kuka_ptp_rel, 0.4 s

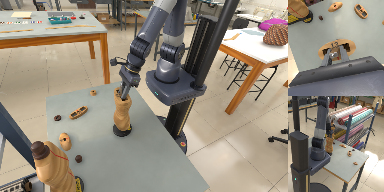R joints -23 18 121 -19 23 -142, 397 114 1009, 35 1 -94, 3 -100 0, 27. Torso joints 580. Base. Camera 576 607 1448, -40 -65 -65, -89 45 9

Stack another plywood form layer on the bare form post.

PTP_REL {A1 0.00, A2 0.21, A3 0.05, A4 -0.03, A5 -0.12, A6 0.10}
GRIP(41.8)
